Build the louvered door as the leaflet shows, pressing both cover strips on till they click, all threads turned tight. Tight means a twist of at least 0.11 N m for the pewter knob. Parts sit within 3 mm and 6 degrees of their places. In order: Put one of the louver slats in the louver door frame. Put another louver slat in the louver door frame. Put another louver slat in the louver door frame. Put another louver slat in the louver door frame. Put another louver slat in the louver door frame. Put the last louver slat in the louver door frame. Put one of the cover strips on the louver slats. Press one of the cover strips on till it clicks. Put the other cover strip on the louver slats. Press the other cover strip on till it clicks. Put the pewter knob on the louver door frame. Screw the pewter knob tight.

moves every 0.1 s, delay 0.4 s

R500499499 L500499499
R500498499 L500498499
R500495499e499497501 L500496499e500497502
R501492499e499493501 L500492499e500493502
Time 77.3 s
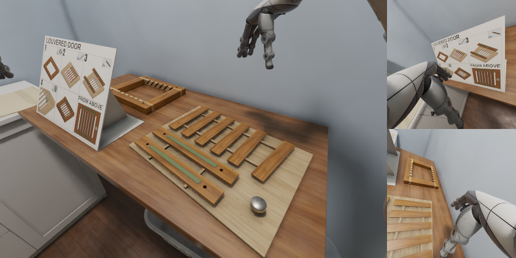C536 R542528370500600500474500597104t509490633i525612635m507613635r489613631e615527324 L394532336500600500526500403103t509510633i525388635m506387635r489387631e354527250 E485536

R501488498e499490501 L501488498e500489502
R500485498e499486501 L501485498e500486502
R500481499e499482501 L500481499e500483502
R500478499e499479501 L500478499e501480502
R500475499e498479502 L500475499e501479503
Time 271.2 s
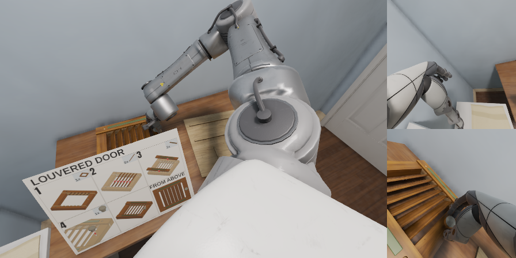C550 R458654380501600500439500579040t514523634i526579635m507579636r489543571e534543379 L350525247500600500581500441103t509510633i525388635m506387635r489387631e373521155 E446550

hold
hold
R501499499500500500500
Rt501504500i500497500m500496500
Rt501505500i500495500m500494500
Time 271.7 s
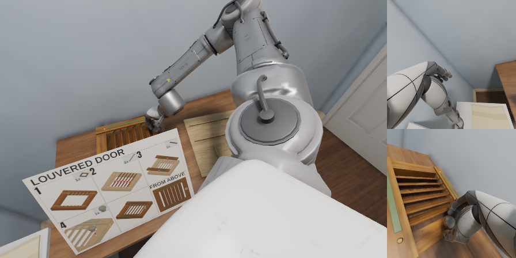C550 R458654381500600500419500559040t514523634i526579635m507579636r489543571e537539379 L350525247500600500581500441103t509510633i525388635m506387635r489387631e373521155 E446550

Rt501505500
Rt501504500i500495500m500494500
Rt501504500i500495500m500494500
Rt501504500i500495500m500499499
Rt501504500i500495500
Rt500502499i499499499m499496498
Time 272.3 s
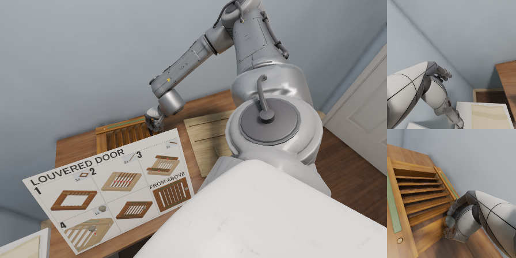C550 R458654381500600500419500559030t515527634i526575635m507574636r489543571e537539379 L350525247500600500581500441103t509510633i525388635m506387635r489387631e373521155 E446550

Rt500506499i499497499m499493499r500500498
Rt500507498i499496499r500500497
R501499499500506500500t500507498r500500497
R501500499500515500500t500508498i499495499m500494498r500500497
R501500499500527500500t500509498m500493498r500500497
R501500499500540500500t500510497r500500497
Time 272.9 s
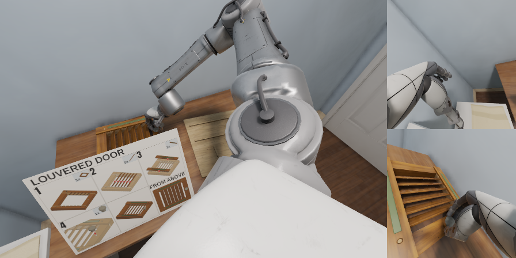C550 R458654381500600500419500559025t515530634i526571635m506571636r489543570e537539379 L350525247500600500581500441103t509510633i525388635m506387635r489387631e373521155 E446550

R501500499500547499500t500510497r500500497e469519502
R501500499500549499500t500510497i499495498r500501497
R501500499501549499500t500510497r500501497
R502500498501549499500t500510498
R502500498500549499500t500511498r500501498
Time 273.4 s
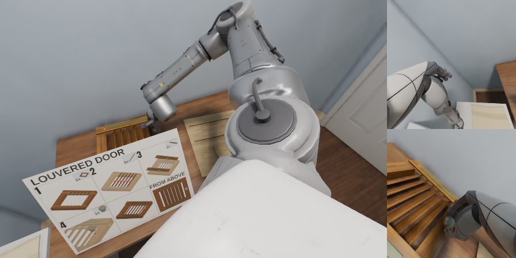C550 R458654381499600499455500589024t515531634i526571636m507571636r489543565e534544380 L350525247500600500581500441103t509510633i525388635m506387635r489387631e373521155 E446550

R502500498500549499500t500510498
R501500499500549499500t500511497r500501499e474519494
R501500499500549500500t500511497r500502499
R501500499500549500500t500511497
R501500499500548500500t499511497
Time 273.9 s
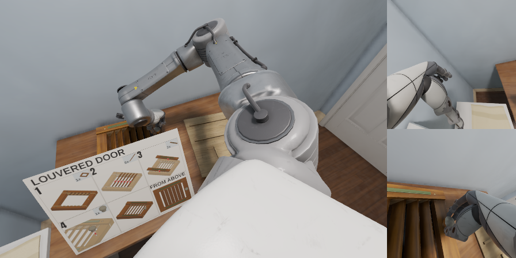C550 R459654381499600500535500594024t515530634i526570635m507570636r489545562e518555379 L350525247500600500581500441103t509510633i525388635m506387635r489387631e374521155 E446550

R501500499500548500500t499510497
R501500499499548500500t499510497
R501500499499543500500t499511497
R501500499500533501500t499511497
R501500499501520501500t499511498
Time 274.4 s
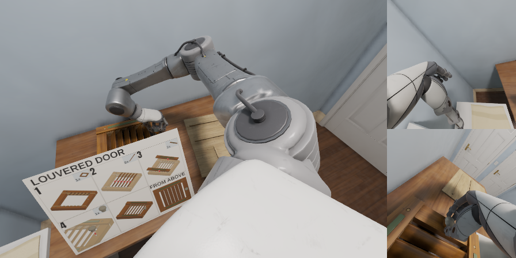C550 R459654381500600501598500520023t515530634i526570635m507570636r489547560e509564376 L350525247500600500581500441103t509510633i525388635m506387635r489387631e374520155 E446550

R500499499500509500500t499511498
Rt499511497
R500500499t499511497
Rt499511497
R501499498t499505499i500498500m500497499
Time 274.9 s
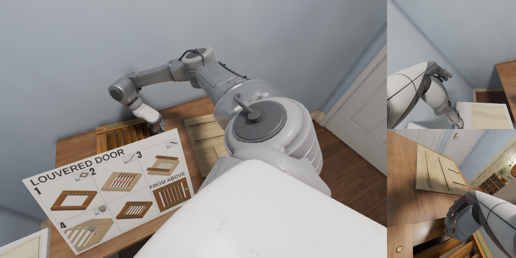C550 R459654380500600500592500461024t515530634i526570635m507570636r489547560e509571374 L350525247500600500581500441103t509510633i525388635m506387635r489387631e373520155 E446550

R501500498500498501500t500500501i500499500m500499500
R502500497500495501500t500499500i500501500m500501500
R501499498500492500500
R501499499501487500500t500500499i500502500m500502500
R501499499501479500500i500502500m500502500
R501499499500468500500t499496500i500505500m500506500
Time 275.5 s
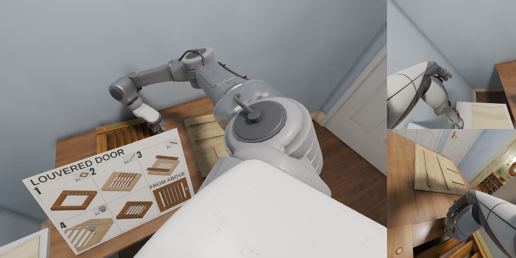C550 R459654380500600500591500459025t515529634i526570635m507570636r489547560e509571374 L350525247500600500581500441103t509510633i525388635m506387635r489387631e373521155 E446550

R501499499500456500500t499494500i500507500m500508500r500498505
R501498499500449500500t499495500i500505500
R502498500500446500500m500503499r500499506
R501499500500446500500r500499506
R501499499501447500500r500499505
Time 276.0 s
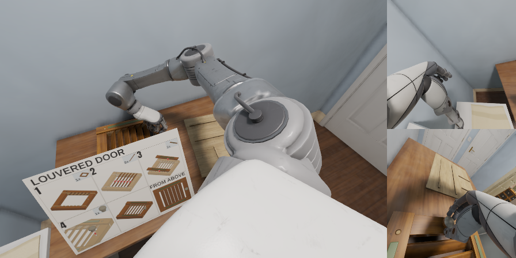C550 R459654380500600500600500492030t515527634i526573635m507573636r489547560e508568375 L350525247500600500581500441103t509510633i525388635m506387635r489387631e374520155 E446550

R501499499501447500500r500498504
R501498500500447501500r500499502
R502499500500446501500
R502499500500446501500
R501499500500447501500e533479502
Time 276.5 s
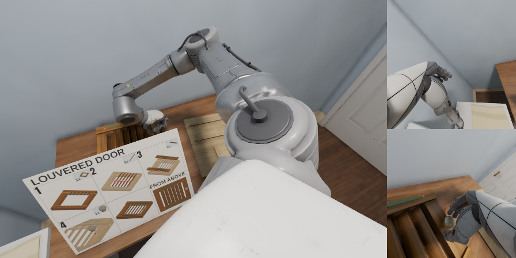C550 R459654380500600500561500579040t514522634i526578635m507579635r489544569e513558378 L350525247500600500581500441103t509510633i525388635m506387635r489387631e374520155 E446550

R501499500500447501500
R501498499500452501500
R502498500499463501500
R501498501499477501500
R500499501499490501500
